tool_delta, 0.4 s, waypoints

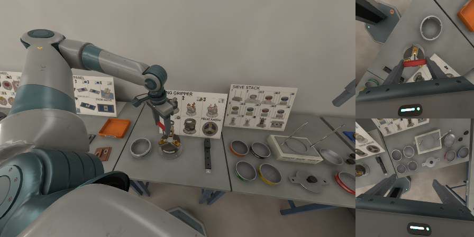R 517 209 233, 0 100 0, 87 0 -49, 128. L -75 453 375, 1 100 1, -67 0 74, 74. Base. Camera 683, 0 72 69, 100 0 0

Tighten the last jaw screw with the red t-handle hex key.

R500501500500500500500 L493501489499501404490 B500500500
